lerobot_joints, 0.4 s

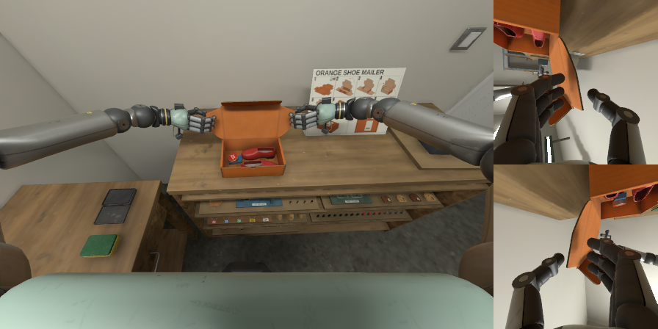R joints 84 54 -100 74 -14 49 -22, 695 -194 179, 27 91 -32, -96 28 0, 35, tips 0 -28 145, 23 26 147, 0 25 146, -23 26 147. L joints 88 56 -108 87 -2 34 -13, 682 152 172, 36 -88 -32, 92 38 0, 36, tips 0 28 145, 23 -26 147, 0 -26 147, -23 -26 147. Torso joints 735. Base. Head 0 53. Camera 130 0 594, 60 0 -80, 0 -100 0
{"right_j1.pos": 84.3, "right_j2.pos": 53.7, "right_j3.pos": -99.7, "right_j4.pos": 74.2, "right_j5.pos": -13.6, "right_j6.pos": 49.3, "right_j7.pos": -21.9, "right_grip.pos": 28, "right_thumb_x.pos": 0.0, "right_thumb_y.pos": -27.5, "right_thumb_z.pos": 144.7, "right_index_x.pos": 23.0, "right_index_y.pos": 26.2, "right_index_z.pos": 146.7, "right_middle_x.pos": 0.0, "right_middle_y.pos": 25.4, "right_middle_z.pos": 146.1, "right_ring_x.pos": -23.0, "right_ring_y.pos": 25.9, "right_ring_z.pos": 146.6, "left_j1.pos": 88.1, "left_j2.pos": 55.6, "left_j3.pos": -108.4, "left_j4.pos": 86.8, "left_j5.pos": -2.2, "left_j6.pos": 34.0, "left_j7.pos": -12.8, "left_grip.pos": 29, "left_thumb_x.pos": 0.0, "left_thumb_y.pos": 28.0, "left_thumb_z.pos": 144.7, "left_index_x.pos": 23.0, "left_index_y.pos": -25.7, "left_index_z.pos": 146.8, "left_middle_x.pos": 0.0, "left_middle_y.pos": -25.8, "left_middle_z.pos": 146.5, "left_ring_x.pos": -23.0, "left_ring_y.pos": -25.7, "left_ring_z.pos": 146.6, "t1.pos": 735.5, "forward.pos": 0.0, "left.pos": 0.0, "turn_left.pos": 0.0, "pan.pos": 0.1, "tilt.pos": 52.7}

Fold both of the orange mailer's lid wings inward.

{"right_j1.pos": 83.8, "right_j2.pos": 52.7, "right_j3.pos": -99.4, "right_j4.pos": 74.1, "right_j5.pos": -13.3, "right_j6.pos": 48.3, "right_j7.pos": -21.7, "right_grip.pos": 28, "right_thumb_x.pos": 0.0, "right_thumb_y.pos": -28.4, "right_thumb_z.pos": 144.4, "right_index_x.pos": 23.0, "right_index_y.pos": 26.3, "right_index_z.pos": 146.6, "right_middle_x.pos": 0.0, "right_middle_y.pos": 25.2, "right_middle_z.pos": 146.0, "right_ring_x.pos": -23.0, "right_ring_y.pos": 25.1, "right_ring_z.pos": 146.1, "left_j1.pos": 88.0, "left_j2.pos": 55.4, "left_j3.pos": -108.4, "left_j4.pos": 86.9, "left_j5.pos": -2.2, "left_j6.pos": 33.8, "left_j7.pos": -12.8, "left_grip.pos": 29, "left_thumb_x.pos": 0.0, "left_thumb_y.pos": 28.7, "left_thumb_z.pos": 144.9, "left_index_x.pos": 23.0, "left_index_y.pos": -25.3, "left_index_z.pos": 146.4, "left_middle_x.pos": 0.0, "left_middle_y.pos": -25.1, "left_middle_z.pos": 146.5, "left_ring_x.pos": -23.0, "left_ring_y.pos": -25.7, "left_ring_z.pos": 146.6, "t1.pos": 735.4, "forward.pos": 0.0, "left.pos": 0.0, "turn_left.pos": 0.0, "pan.pos": 0.0, "tilt.pos": 52.7}
